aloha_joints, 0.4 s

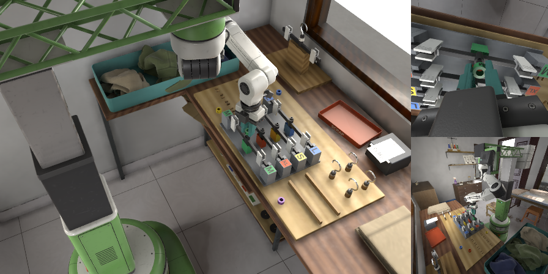R joints -68 84 129 136 -57 -69 81, 531 30 137, 0 0 -100, -39 92 0, 21. Torso joints 558. Base. Camera -27 -802 1223, 28 60 -75, 90 -44 -2
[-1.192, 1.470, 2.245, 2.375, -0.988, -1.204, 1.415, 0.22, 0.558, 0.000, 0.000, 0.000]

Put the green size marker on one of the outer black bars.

[-1.183, 1.440, 2.271, 2.338, -0.969, -1.193, 1.416, 0.00, 0.558, 0.000, 0.000, 0.000]
